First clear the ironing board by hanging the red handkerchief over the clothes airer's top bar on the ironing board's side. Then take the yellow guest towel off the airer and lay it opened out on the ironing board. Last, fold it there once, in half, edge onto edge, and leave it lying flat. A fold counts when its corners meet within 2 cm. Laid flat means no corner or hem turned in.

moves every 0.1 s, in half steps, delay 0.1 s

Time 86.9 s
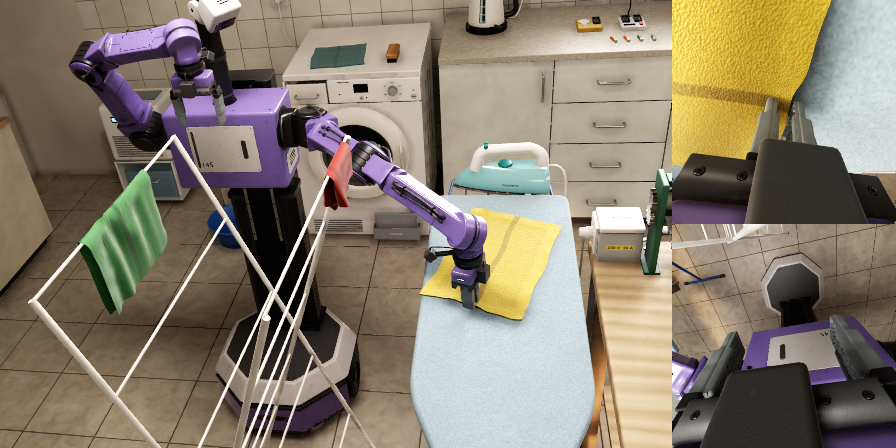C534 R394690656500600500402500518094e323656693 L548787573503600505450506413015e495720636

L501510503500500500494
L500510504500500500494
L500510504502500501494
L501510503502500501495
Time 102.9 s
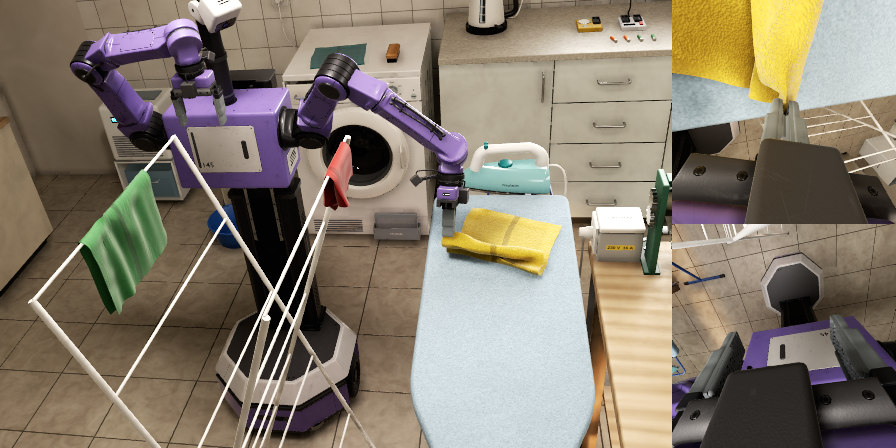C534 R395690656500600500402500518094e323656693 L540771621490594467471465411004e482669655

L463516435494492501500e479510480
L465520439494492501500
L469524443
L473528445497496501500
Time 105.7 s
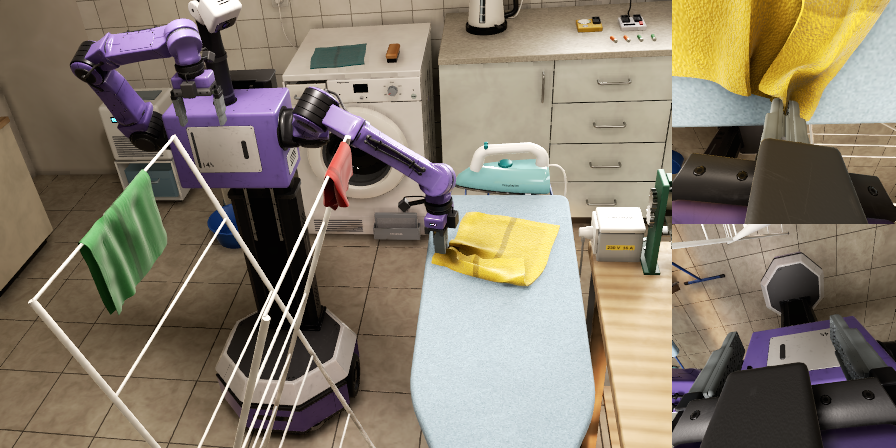C534 R395690656500600500402500518094e323656693 L536782622501600503459503409004e468681639

hold
hold
L490500478491494504500
L482498456480490506500
L475498438470486510500
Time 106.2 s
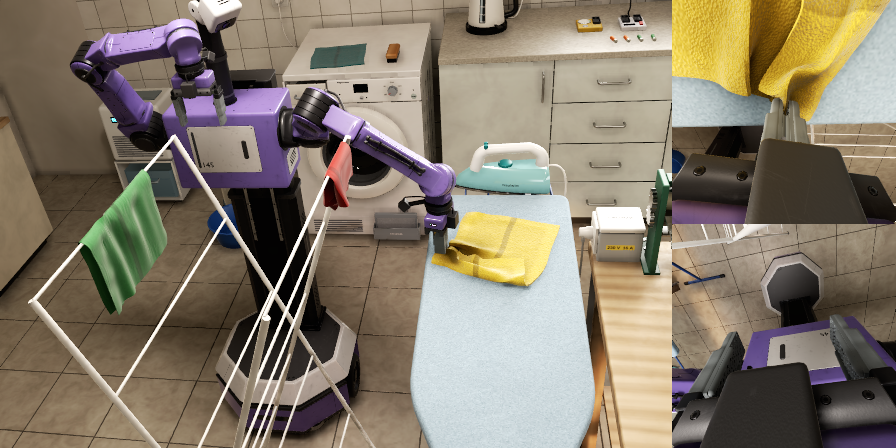C534 R395690656500600500402500518094e323656693 L536782621501600502459503409004e468681639

L473498434469486512500
L472500436469486512500
L473500437472486511500e518488513
L477502439473486509500e515492509
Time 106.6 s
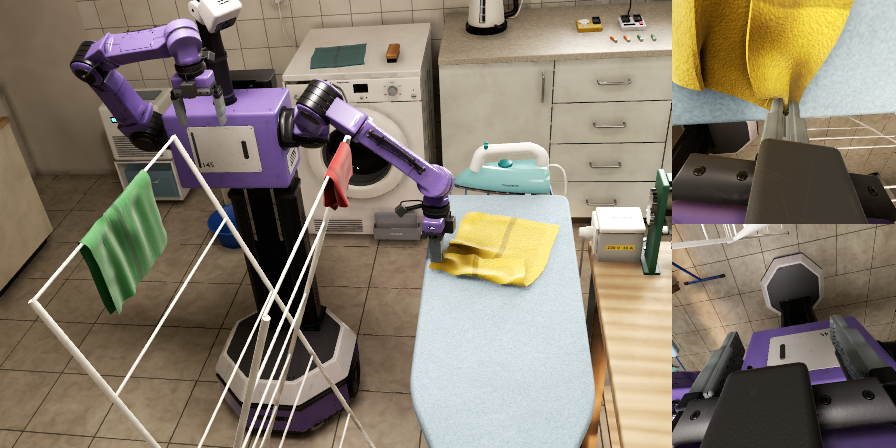C534 R395690656500600500402500518094e323656693 L532782611496599486466485407004e471678642

L480504441477488507500
L481506444480488506500
L482508449482490506500
L487506464488492504500
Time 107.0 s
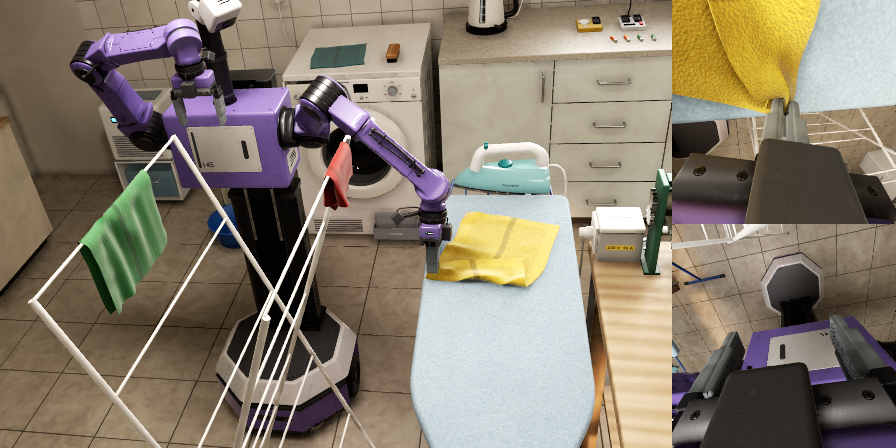C534 R395690656500600500402500518094e323656693 L528783601493596472474471408004e473677643

hold
L496502491
hold
hold
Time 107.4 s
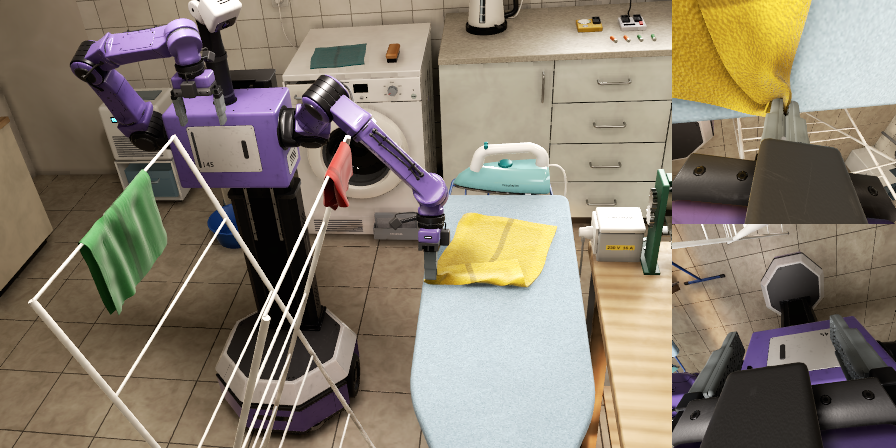C534 R395690656500600500402500518094e323656693 L527783596492594467478466409004e474677643

hold
hold
L501500498500500500520
L503500499500500500522
L504498500
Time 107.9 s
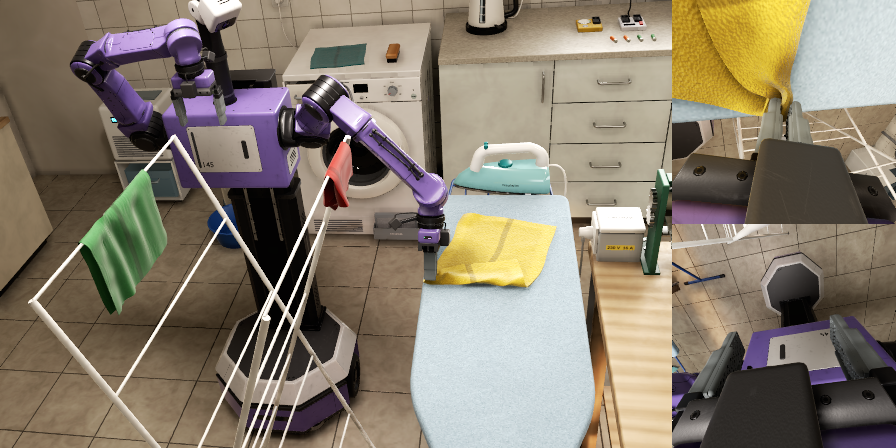C534 R395690656500600500402500518094e323656693 L527783596492594467478466409023e474677643

L506494501
L506474509
L508456517502498501505
L512446522510488499500
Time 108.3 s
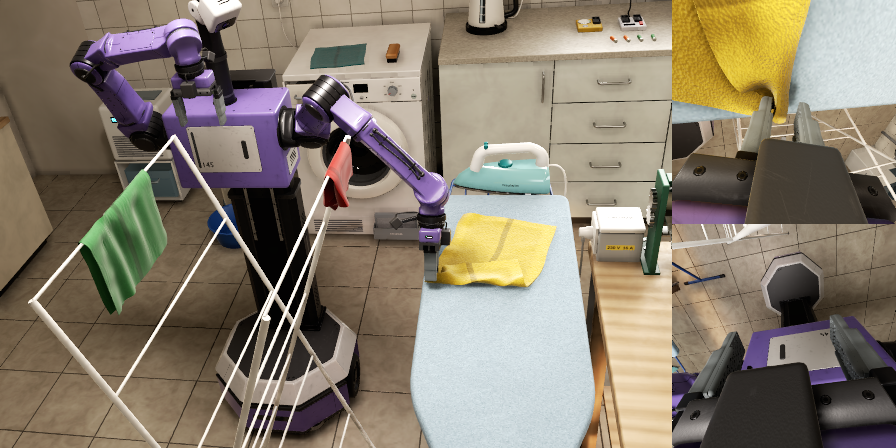C534 R395690656500600500402500518094e323656693 L527782596492594467478466409026e474677644

L516450524519478500505e461496495
L518462520526470500500
L518474516528468501500
L513486510521476501500
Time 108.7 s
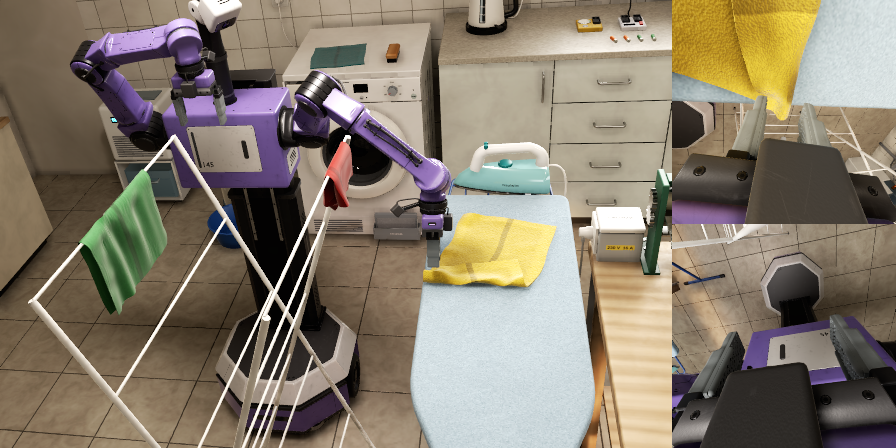C534 R395690656500600500402500518094e323656693 L530773600496597476490476404036e468676643

L507494504
L502498504504496500500
hold
hold
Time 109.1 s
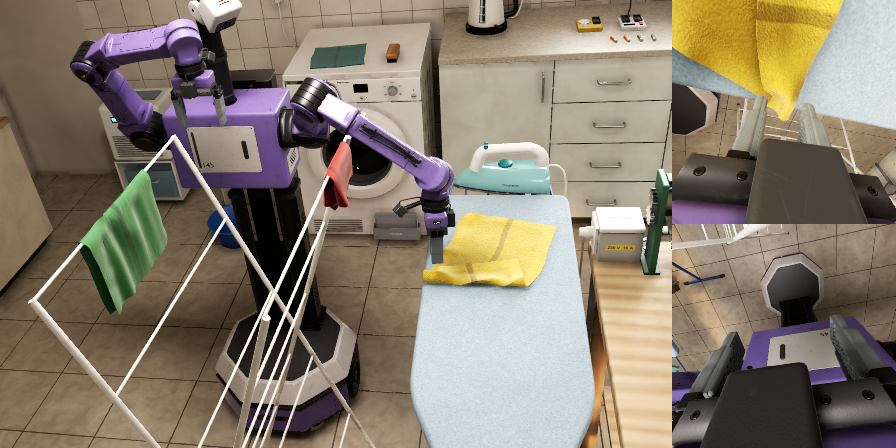C534 R395690656500600500402500518094e323656693 L531772601497598483498482402036e467677642

L486514501504508498496
L471528501509514496492
L461540502513520494500
L460540501513520494500
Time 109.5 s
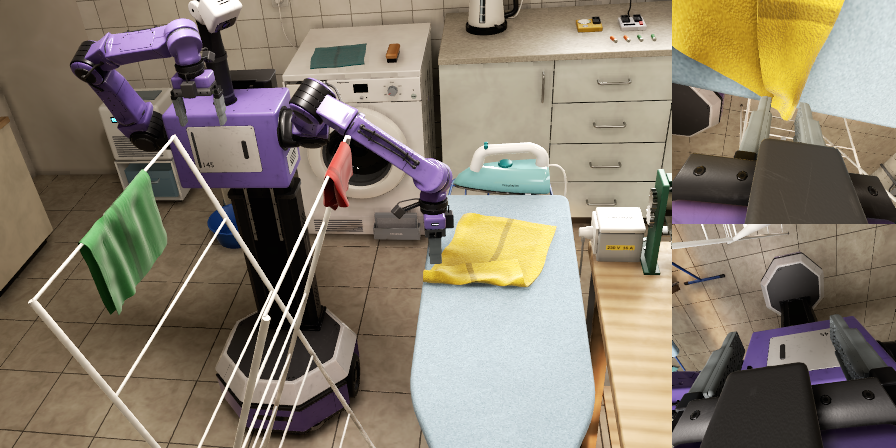C534 R395690656500600500402500518094e323656693 L530774601497599485494485401028e466677641

L470530503509514496500
hold
hold
hold
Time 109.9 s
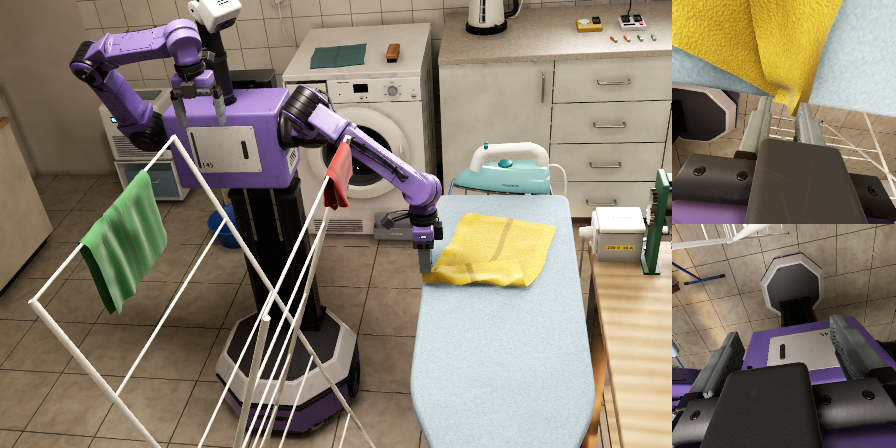C534 R395690656500600500402500518094e323656693 L524779601499600491485491401028e462680639

hold
L500512500
L500524500
L500536500
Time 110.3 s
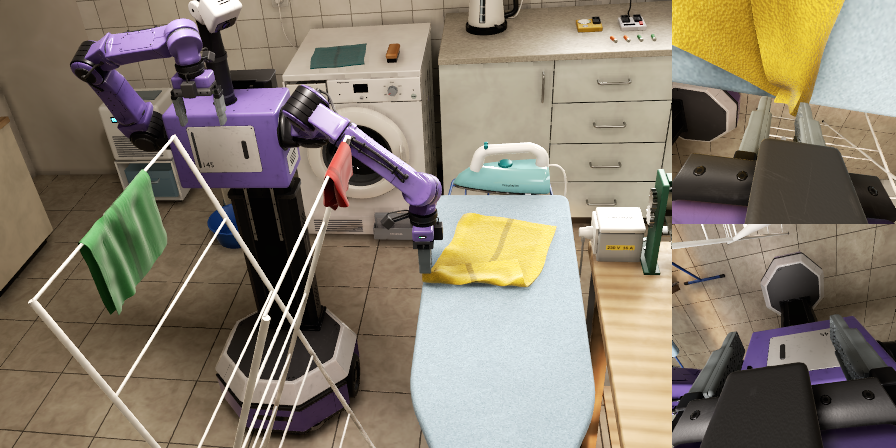C534 R395690656500600500402500518094e323656693 L524779602499600491485491401028e462680639

L501538498500500500493e506522487
L501528498
L502518501500500500490
L503504499500500500493
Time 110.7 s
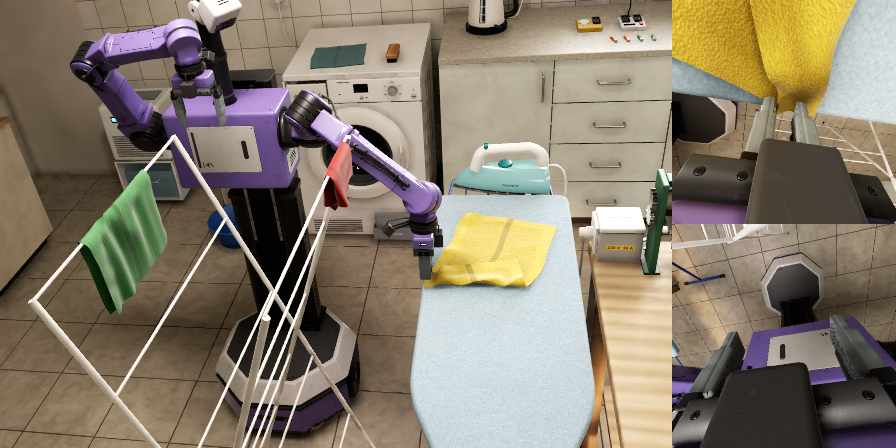C534 R395690656500600500402500518094e323656693 L524785601499600491485491401021e463683637

L503500502500500500491
L502500501
L502502501500500500495
L499502502
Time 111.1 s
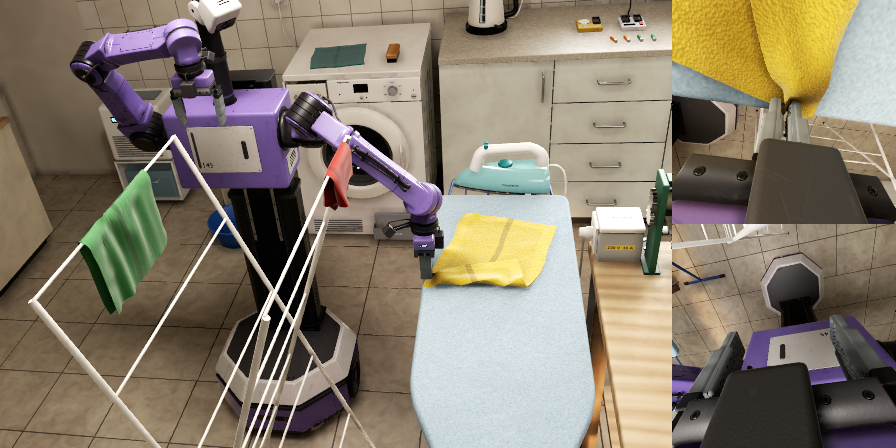C534 R395690656500600500402500518094e323656693 L525786601499600491485491402003e463683637

L497502501
L497500501
L497500501
hold
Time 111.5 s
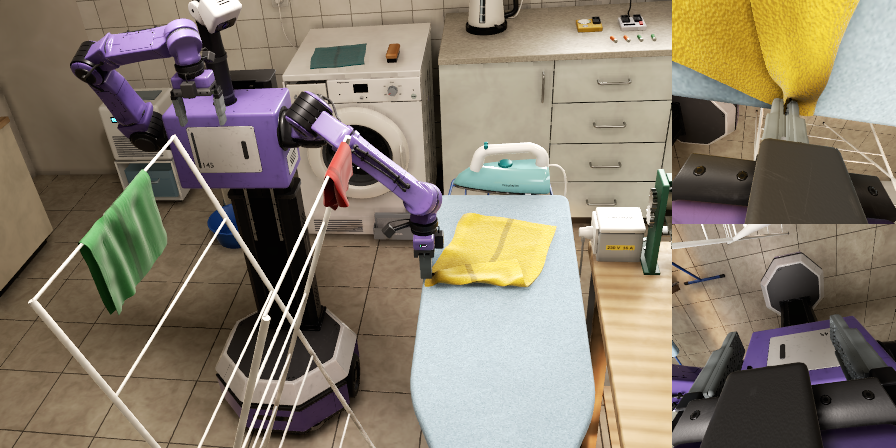C534 R395690656500600500402500518094e323656693 L524786602499600491485491402003e463683637

hold
L500498500
hold
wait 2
L503484502
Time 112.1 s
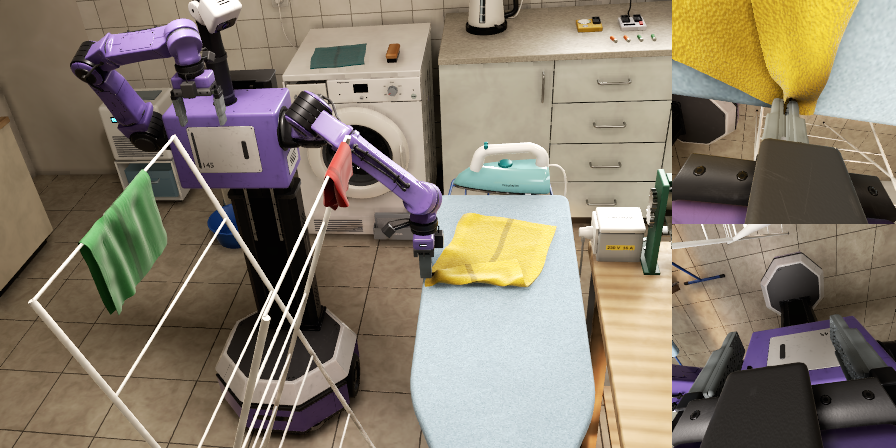C534 R395690656500600500402500518094e323656693 L524785602499600491485491402003e463683637

L506470506499502502500
L509456512501504503500
L511456521501508503500
L514458530502510501500
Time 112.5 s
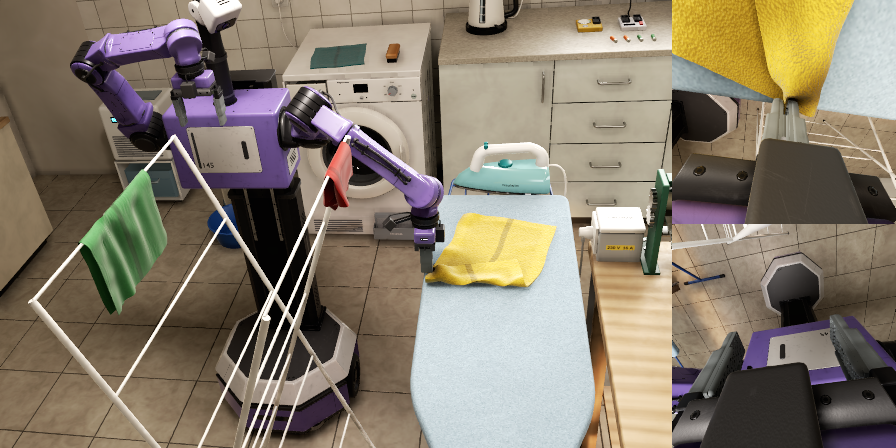C534 R395690656500600500402500518094e323656693 L525781603498600491484491402003e463681639

L520464540503514499500e501480514
L524470548506516499500
L527478555507520497500
L530486558508522495500
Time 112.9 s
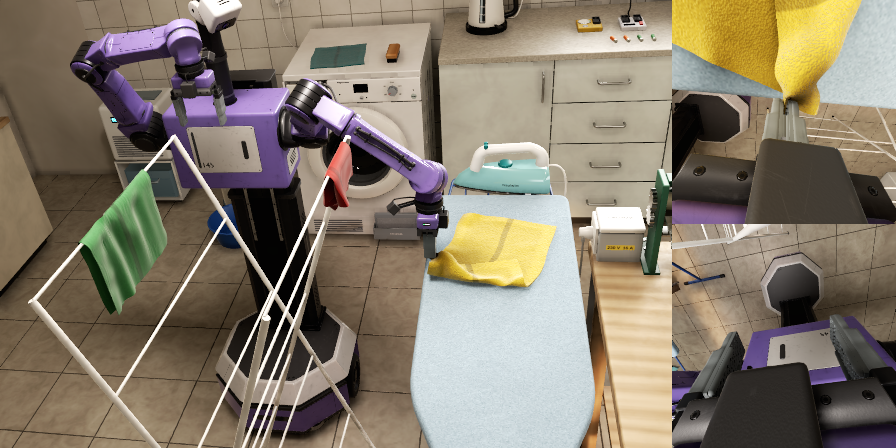C534 R395690656500600500402500518094e323656693 L529775609497600493476492403003e464677642

L530494561509522494500
L531500564510522495500
L530500558509522496500
L521500541507516497500
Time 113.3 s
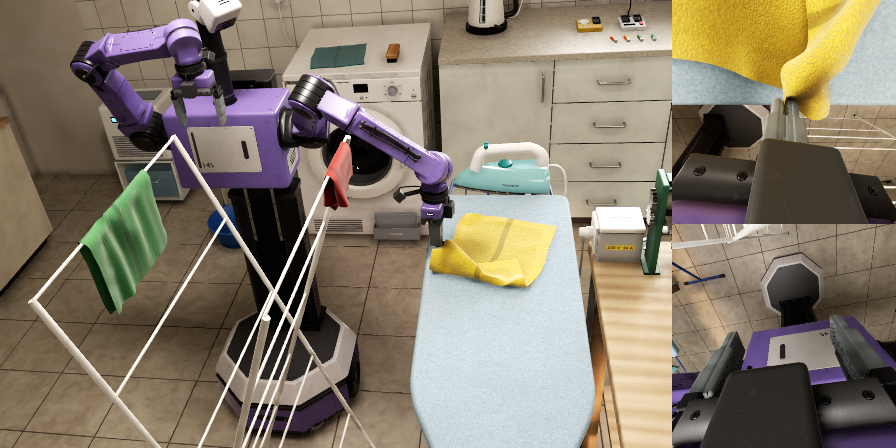C534 R395690656500600500402500518094e323656693 L534773620499600498464498407003e466675643

L512500522
hold
hold
hold
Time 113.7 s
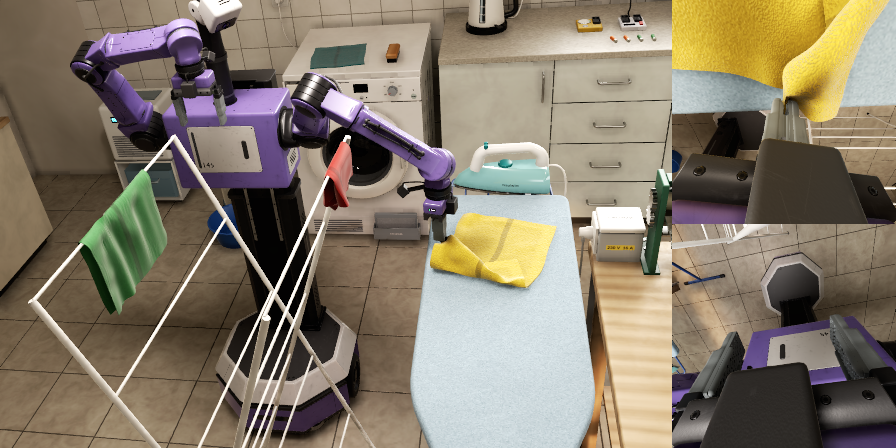C534 R395690656500600500402500518094e323656693 L536773624500600500459500409003e467675644

L512504519503502499500e503506495
L525508536506504499500
L534512552507504497500
L537512554507504497500
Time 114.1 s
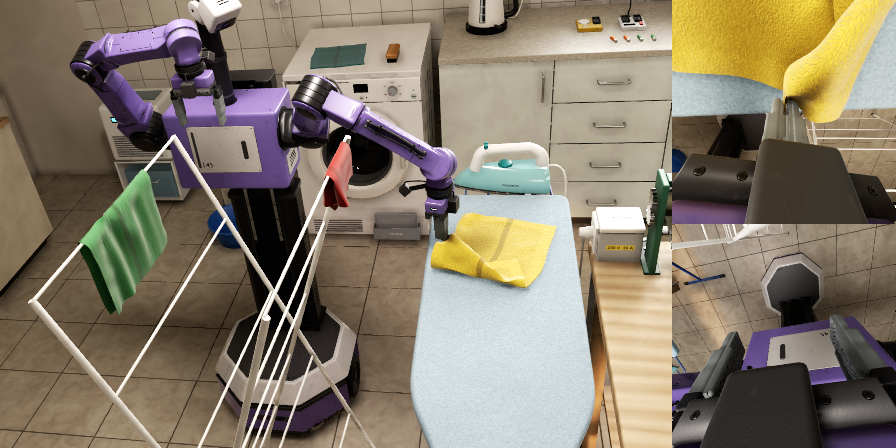C534 R395690656500600500402500518094e323656693 L538774627501600502458502409003e468675643

L536512555507504497500
L535512554508504498500
L524508538
L512504519504502498500
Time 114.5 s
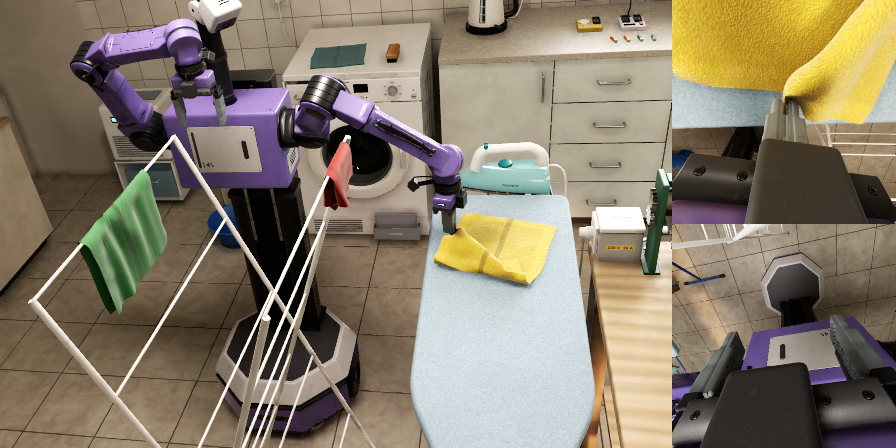C534 R395690656500600500402500518094e323656693 L544776636502600505456506410003e473676644

hold
hold
hold
hold
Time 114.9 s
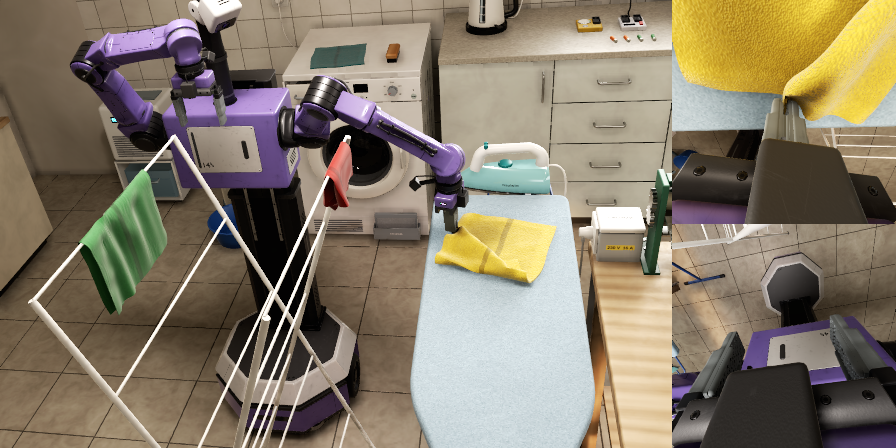C534 R395690656500600500402500518094e323656693 L545777637503600506455507411003e473677644

hold
hold
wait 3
L502516504
L505530508e512516491
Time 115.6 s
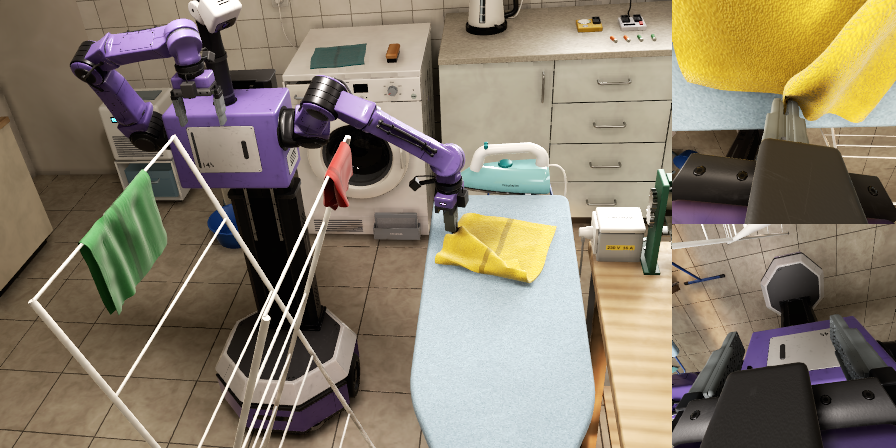C534 R395690656500600500402500518094e323656693 L545777637503600506455507411003e473677644

L507544511e521522489
L507544511500500500519e521522489
L506532509
hold
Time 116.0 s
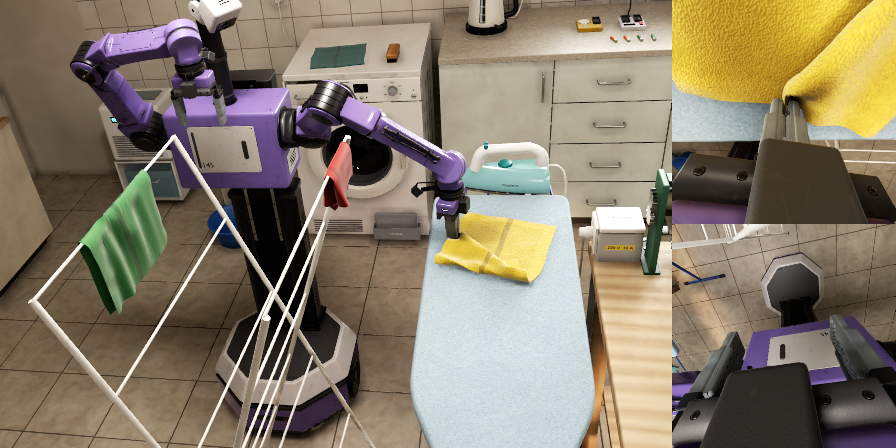C534 R395690656500600500402500518094e323656693 L546784639503600506455507411019e476680642

L502504504
L502500504
hold
L501500503
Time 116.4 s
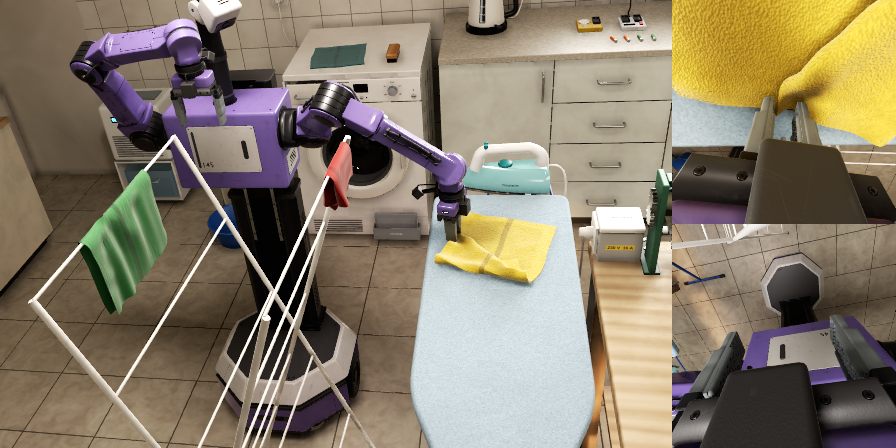C534 R395690656500600500402500518094e323656693 L547785640503600506455507411022e478681642

hold
hold
hold
L501472506
L504442509
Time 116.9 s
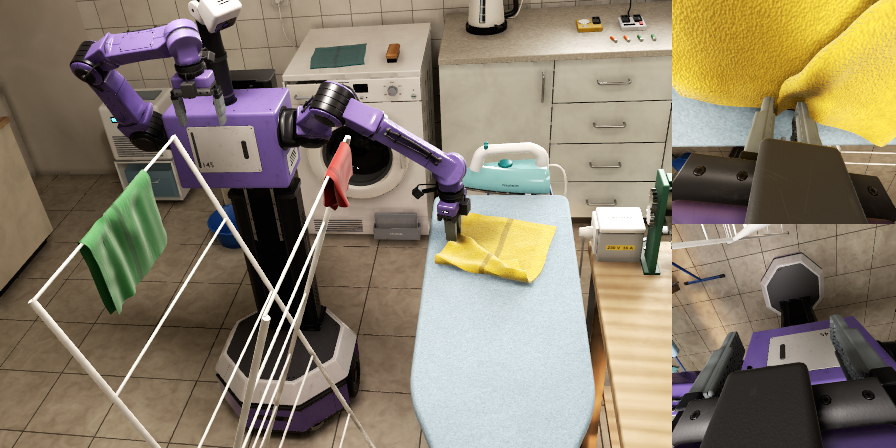C534 R395690656500600500402500518094e323656693 L547785640503600506455507411022e478680642

L505408510
L506400501500502500510e472464523
L532430471499508502500e505490510
L562476437498518503511e549524497
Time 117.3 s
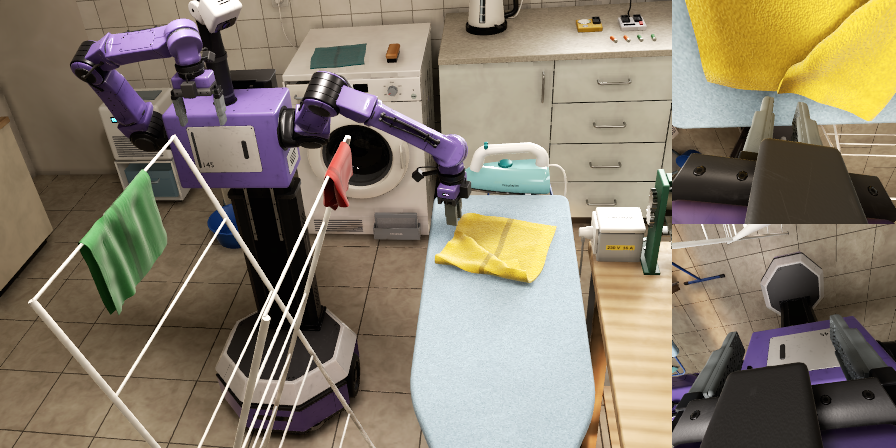C534 R395690656500600500402500518094e323656693 L548771641503600506455507411032e474675645

L591514410497524505500e587552492
L601530400495528504500e600566494
L603530397493528503500e603578500
L597526400493528503500e605590506
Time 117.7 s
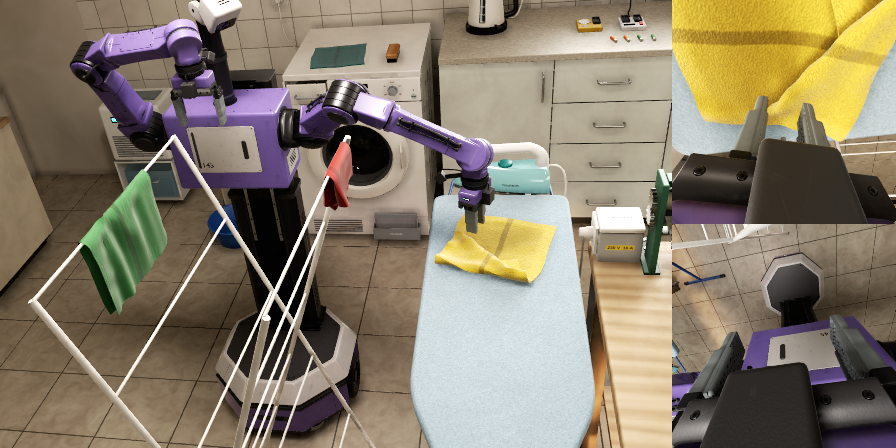C534 R395690656500600500402500518094e323656693 L562771627501600504443504418034e485681645

L588522406493526500500
L580522416494524501500
L570520433494520499500
L547512458496512500500
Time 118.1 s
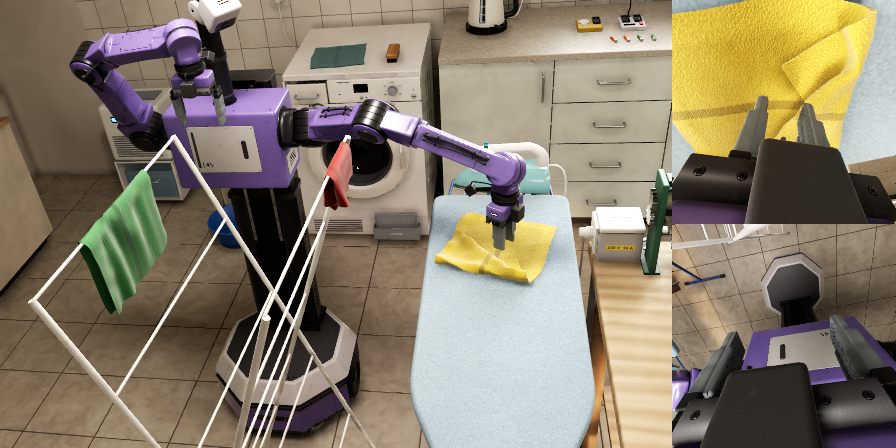C534 R395690656500600500402500518094e323656693 L576775611500600502431501427034e502697646

L523504481
hold
L498498499
hold
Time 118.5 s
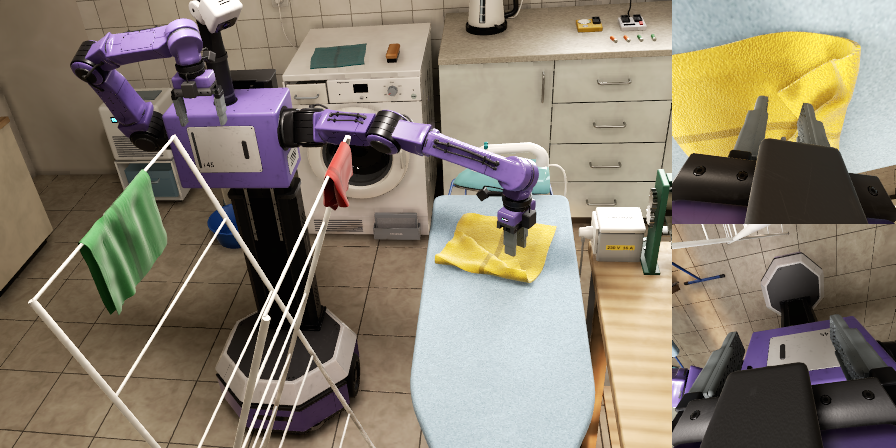C534 R395690656500600500402500518094e323656693 L581776608500600500429500430034e509706649

L501512498
L503538499
L500558500
L499558502
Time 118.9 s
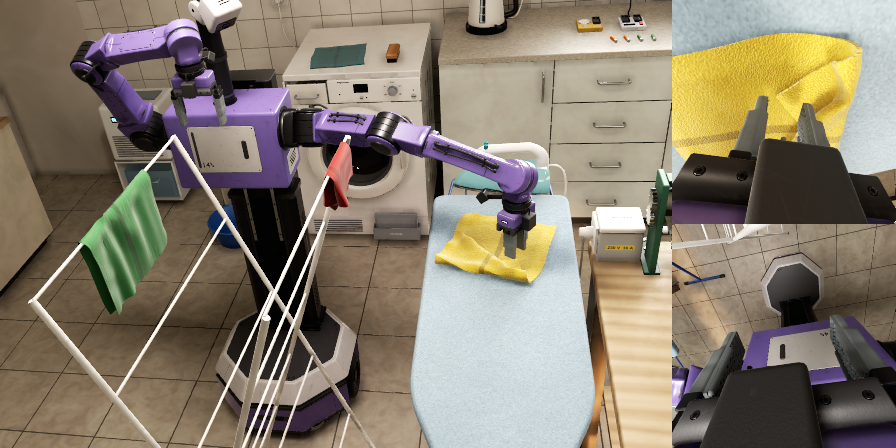C534 R395690656500600500402500518094e323656693 L581779608500600500429500430034e509707649

L500542500500500500491
hold
L503508499500500500484
L503504499
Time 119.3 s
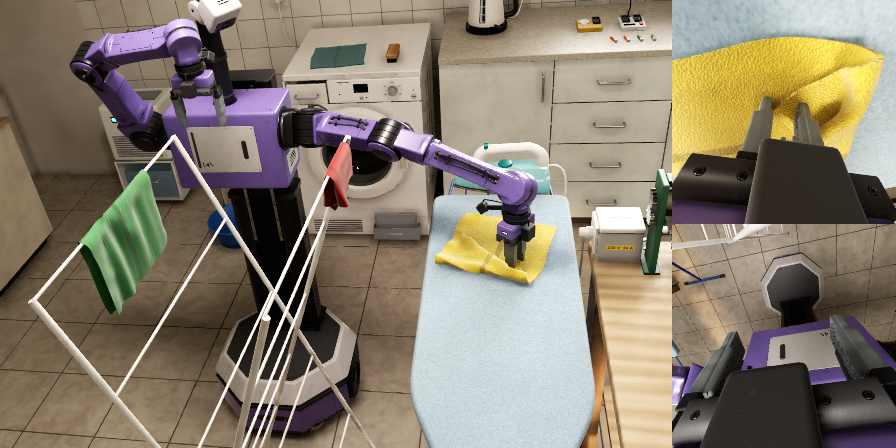C534 R395690656500600500402500518094e323656693 L581786607500600500429500430018e510712649

L504506500500500500491
hold
L501504503
hold
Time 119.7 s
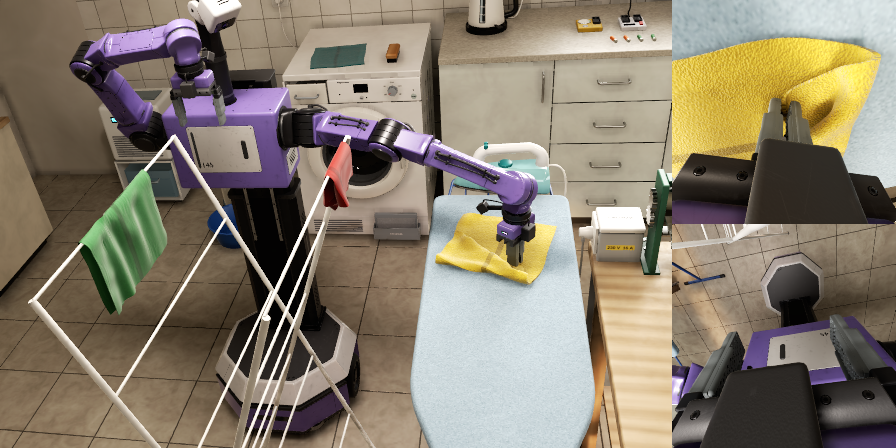C534 R395690656500600500402500518094e323656693 L581786607500600499429499430008e510712649

L500504504
L500504504501500498495
hold
L502504504
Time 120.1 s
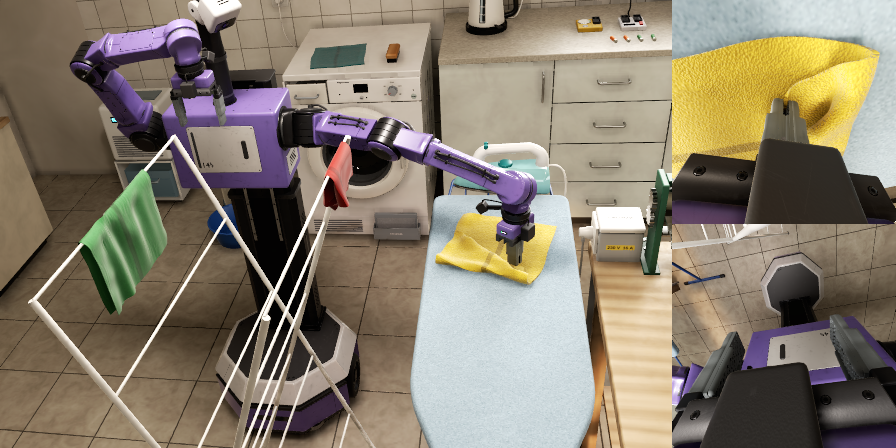C534 R395690656500600500402500518094e323656693 L580786607500600499429500430004e510711649

L502502504502500501500
hold
L502500504
hold
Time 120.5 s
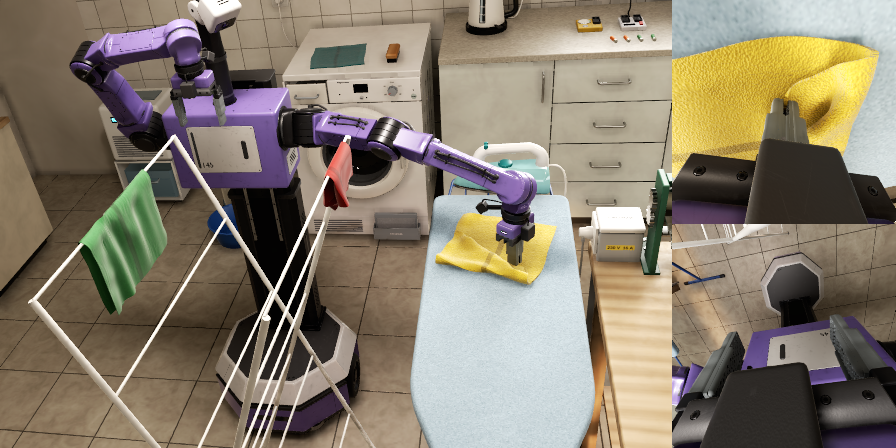C534 R395690656500600500402500518094e323656693 L581785607500600499429500430004e510711649

hold
hold
L504478505498500496500
L509456508497502493500
L514434511495504490500
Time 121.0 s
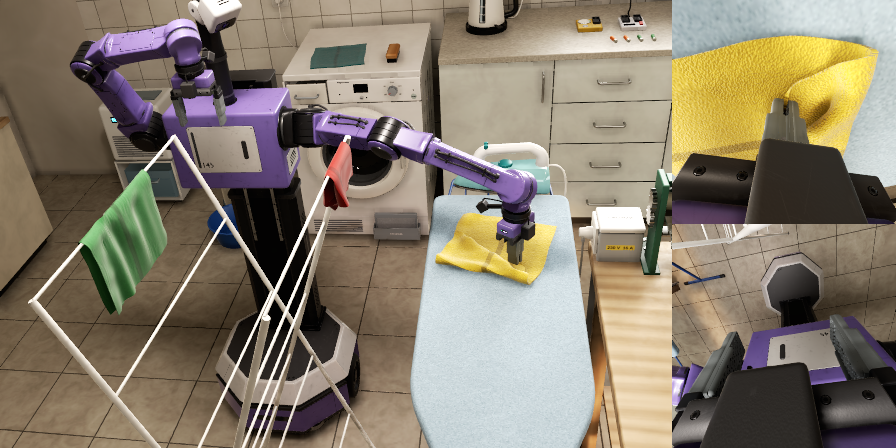C534 R395690656500600500402500518094e323656693 L581784608501600499429500430003e510711649

L518430513495508490500
L523434519496514488500
L531442522496520488500e495466509
L539454529497522489500
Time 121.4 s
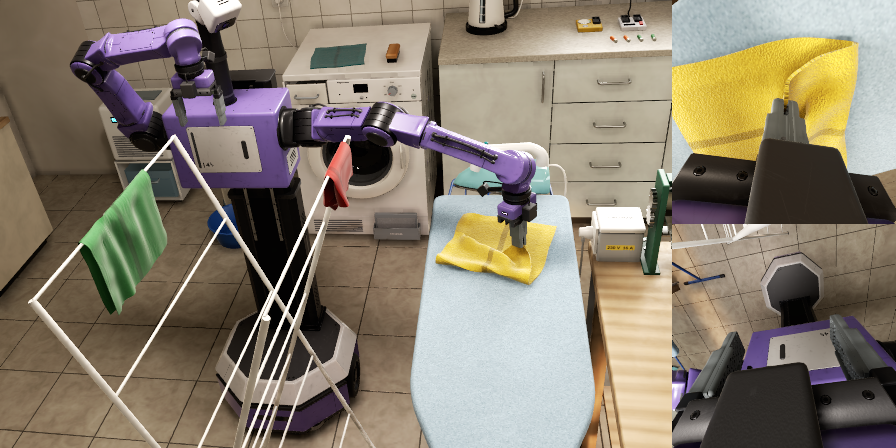C534 R395690656500600500402500518094e323656693 L584773610507600496425502434003e507701649

L545466534496520491500
L549478539498516492500
L548488541498512492500
L535496531
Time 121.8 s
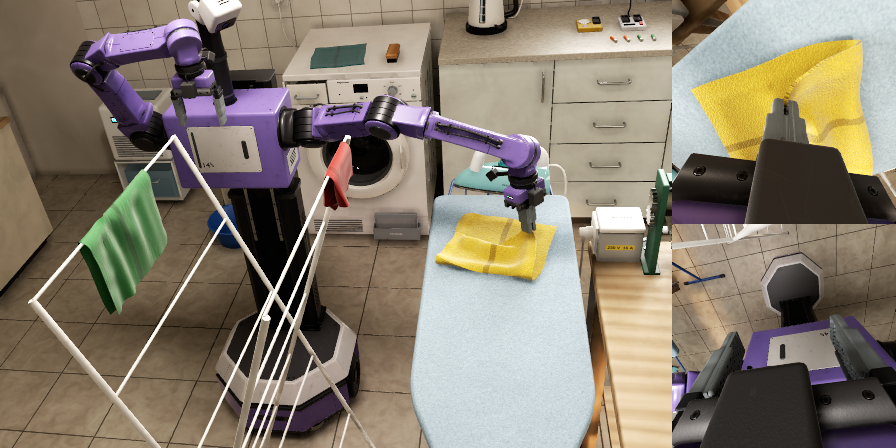C534 R395690656500600500402500518094e323656693 L592767616511599493418505443003e509698652

L518498516
hold
hold
hold
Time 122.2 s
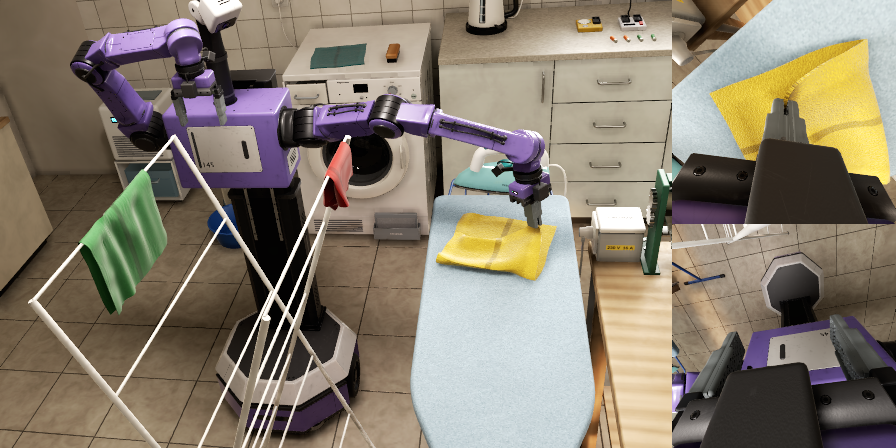C534 R395690656500600500402500518094e323656693 L595767619513599492417507444003e511699655

hold
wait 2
L512506512500504496500
L523512524500508493500
L535518535499512490500
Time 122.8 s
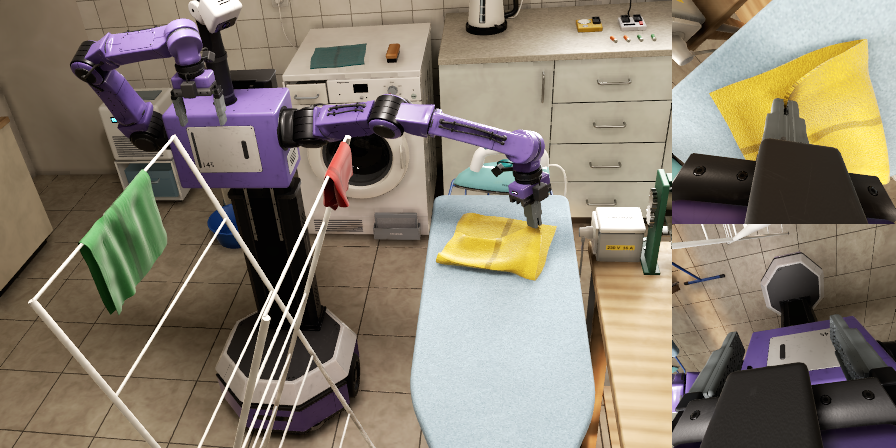C534 R395690656500600500402500518094e323656693 L595767619514599492417507444003e511699654

L537518539499512490500
L537520539500512488500
L535518538500512488500
L536518536500512488500
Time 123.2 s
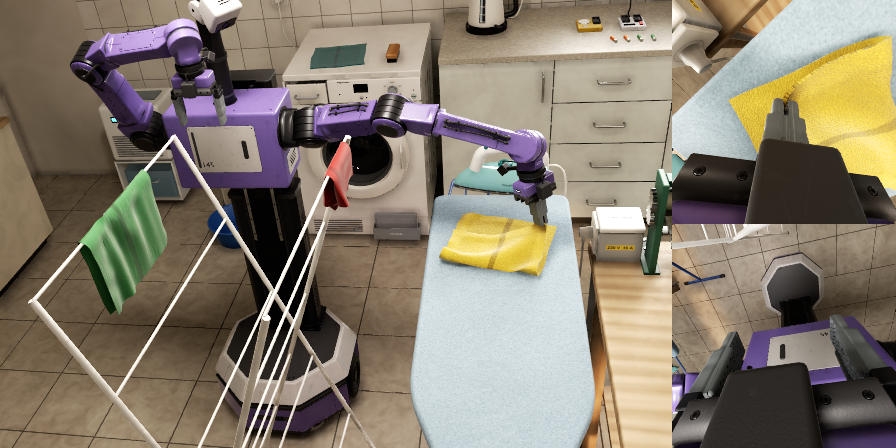C534 R395690656500600500402500518094e323656693 L601770625518598491414511450003e513699657

L533516534500510488500
L525512525
L512508515499504494500
hold
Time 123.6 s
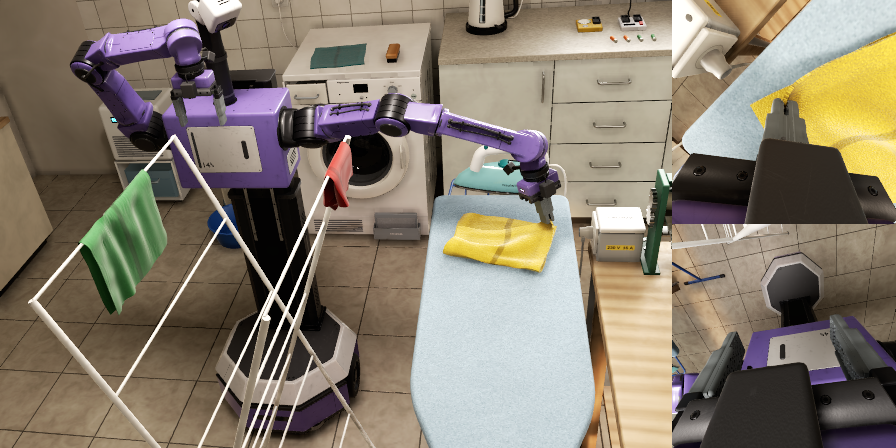C534 R395690656500600500402500518094e323656693 L607773631524597490412517456003e515700659

hold
L498498499
hold
hold
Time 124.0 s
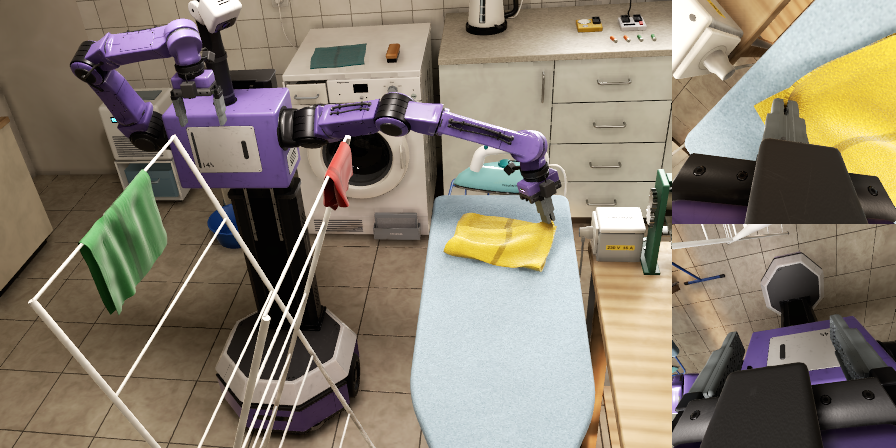C534 R395690656500600500402500518094e323656693 L607773632525596489412517456003e515700659

L506514513503502499500
L512528526503504499500
L517538537504506498500
L520540536502506497500
